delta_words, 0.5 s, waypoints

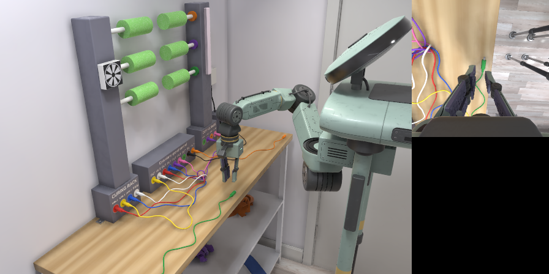R 68 670 1168, 1 100 2, 90 0 -44, 19. Base. Camera 753, -1 40 92, 100 3 0

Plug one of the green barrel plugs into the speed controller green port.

R right 4 down 25 near 11 tipnear 1 cw 6 B500500500
